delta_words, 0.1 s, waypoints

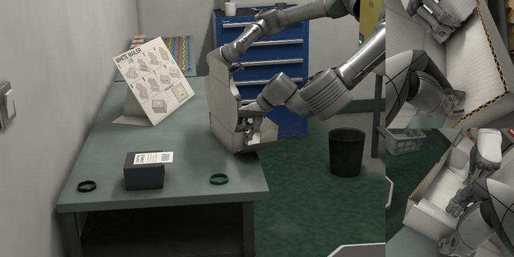R 111 660 1821, 0 100 0, 24 0 -97, 49, tips 14 20 132, 24 86 134, 7 85 135, -11 85 132. L 128 669 1627, -30 93 -22, 62 1 -79, 0, tips 17 -43 133, 18 -55 135, 7 -48 68, -11 -47 60. Base. Camera 1580, -2 35 94, 100 6 0

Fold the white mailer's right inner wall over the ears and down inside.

R left 1 down 8 away 2 tipaway 0 close 23t500510500i500494500m500495499r500494500 L left 1 down 1 near 1 tipaway 0t505465482i507535479m500500500r500500500 B500500500
